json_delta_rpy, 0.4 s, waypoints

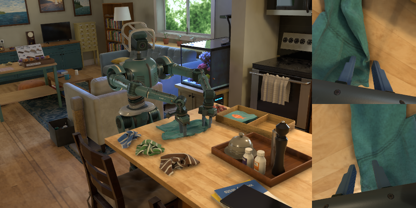R 600 -81 30, -2 8 -100, -97 22 4, 34. L 606 115 24, -1 -8 -100, 95 30 -4, 34. Base. Camera 1931 -1220 843, -77 55 -33, 59 80 -5

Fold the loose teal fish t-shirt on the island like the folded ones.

{"right": {"position": {"x": 0.0, "y": 0.0, "z": -16.9}, "rotation": {"roll": 0.0, "pitch": -0.1, "yaw": 0.1}}, "left": {"position": {"x": 0.1, "y": 0.0, "z": -15.1}, "rotation": {"roll": 0.1, "pitch": -0.1, "yaw": -0.1}}, "base": {"forward": 0.1, "left": -0.1, "turn_left": 0.0}}
